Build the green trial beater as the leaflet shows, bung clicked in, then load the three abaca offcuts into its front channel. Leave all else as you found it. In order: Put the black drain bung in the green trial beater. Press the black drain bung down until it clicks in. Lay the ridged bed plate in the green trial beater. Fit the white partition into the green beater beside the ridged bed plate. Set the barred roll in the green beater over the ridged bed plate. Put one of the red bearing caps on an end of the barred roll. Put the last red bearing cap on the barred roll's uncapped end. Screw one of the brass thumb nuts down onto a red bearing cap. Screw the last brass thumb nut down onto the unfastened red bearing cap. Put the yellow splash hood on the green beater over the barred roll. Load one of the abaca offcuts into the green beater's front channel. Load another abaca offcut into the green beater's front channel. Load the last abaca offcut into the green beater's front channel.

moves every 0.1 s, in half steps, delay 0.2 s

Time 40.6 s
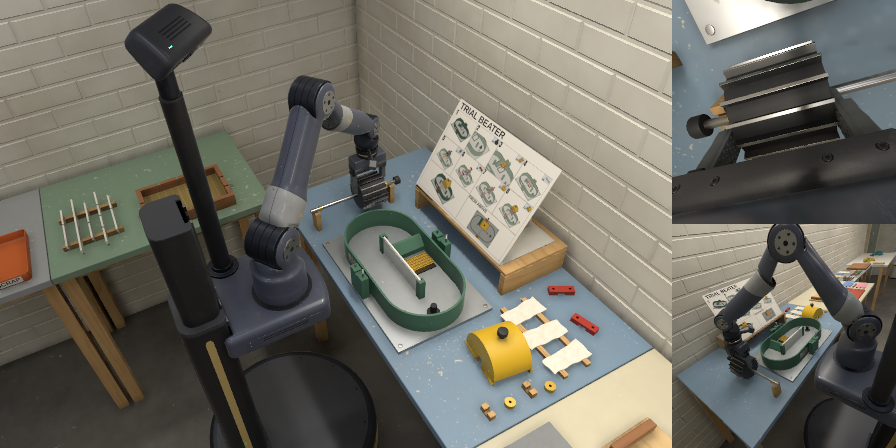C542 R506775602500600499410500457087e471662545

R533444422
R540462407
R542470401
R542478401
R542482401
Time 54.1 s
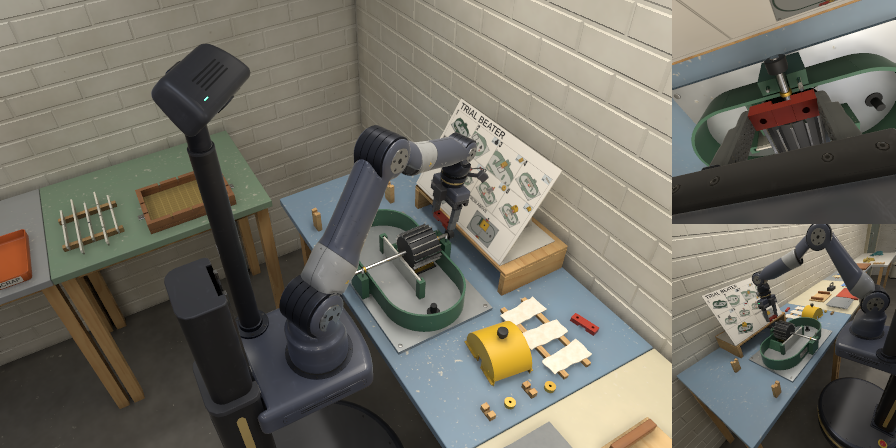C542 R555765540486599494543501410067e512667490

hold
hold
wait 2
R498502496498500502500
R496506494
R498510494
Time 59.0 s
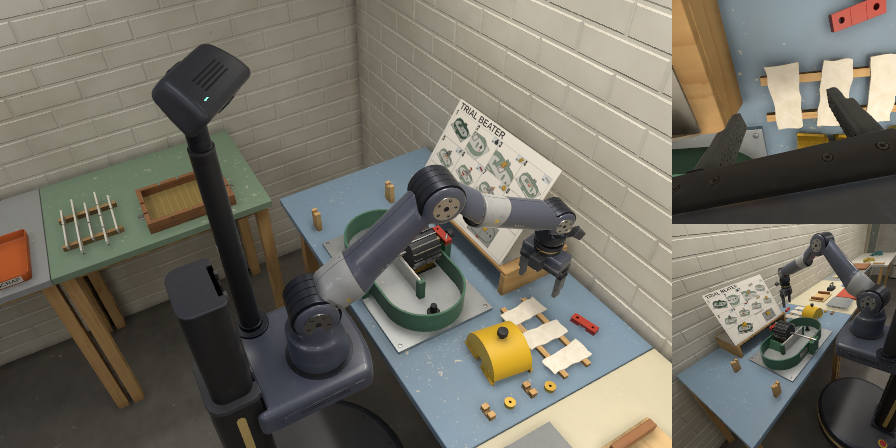C542 R615775483502600502561500421090e541682463

R577542455505490492500
R556536468
R535528482
R516514493
hold
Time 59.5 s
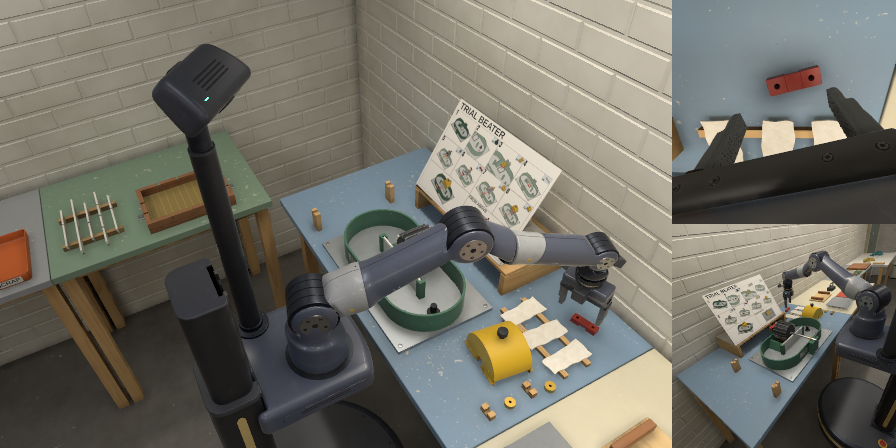C542 R636787471507600507567500425090e553702457

hold
hold
R500502502
R506520504502504500500
R512540505504506500500
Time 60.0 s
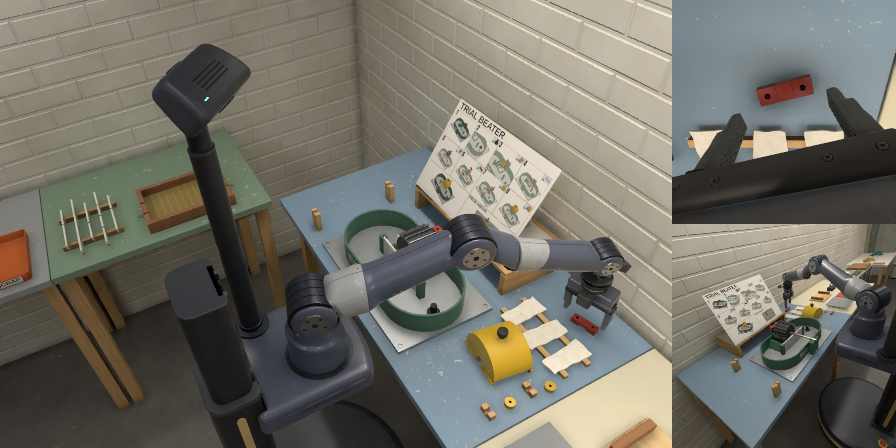C542 R637788471508599506566500425090e553703457

R510546503
R504540504500502500460
R500522502500500498460
R498508500500500498460
R498498498500500500460
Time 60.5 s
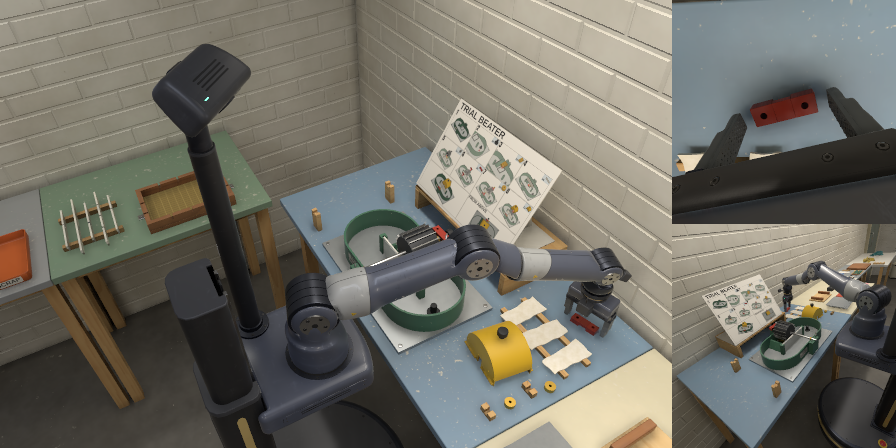C542 R640799472508599507564501423082e556712457

R500498500500500500460
R500498500500500500490
R498494500500500500490
R496476500500500500490
R490456503
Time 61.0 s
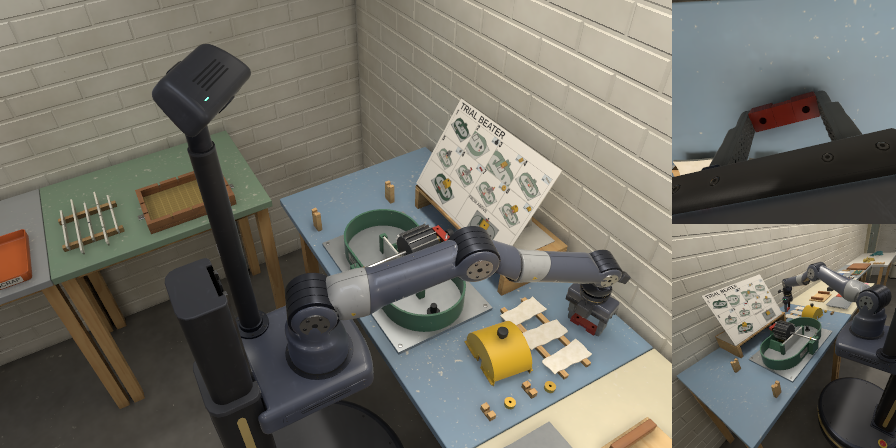C542 R640799472508599507564501423067e556712457

R461448510
R425450519500502500500
R395452527500506500500
R382458529500508500500
R376462532500506502500
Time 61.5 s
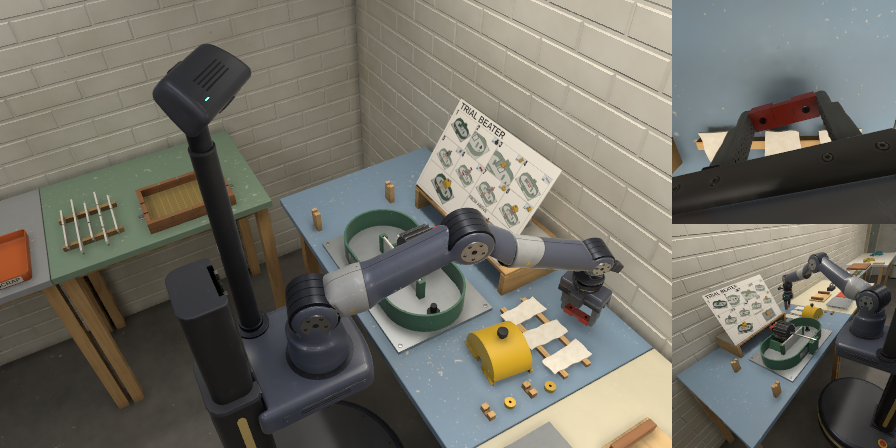C542 R629788475509599507563500422067e546689459

R372464532500506502500
R374466532500506502500
R374466534500506502500
R376468532500506502500
R374470532500506502500
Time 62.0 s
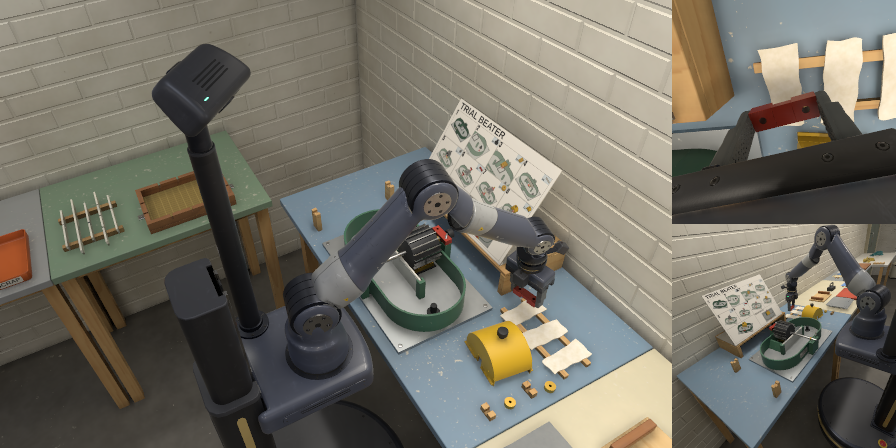C542 R595778484510599507558500419067e525664463

R374474532500506502500
R374476532500506502500
R374478532500506502500
R376480532500506502500
R374482534500506502500
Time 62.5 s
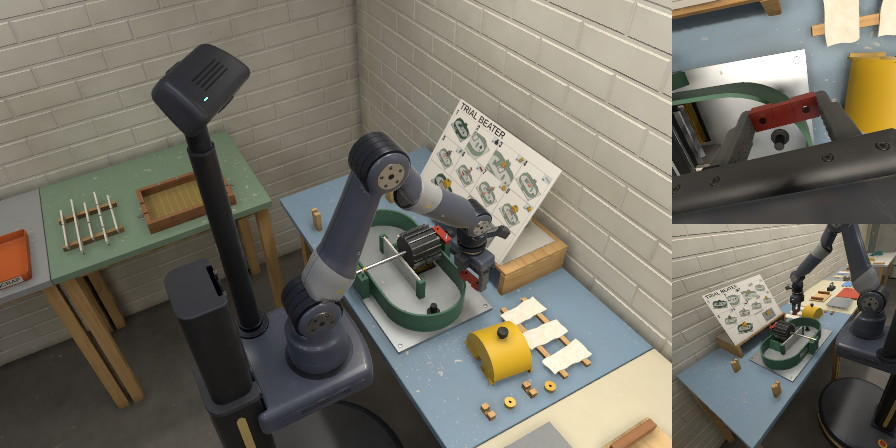C542 R561771493510599506553500415067e501650463

R372484534500506502500
R376486534500506502500
R374488534500506502500
R376490534500506502500
R380490533500506502500
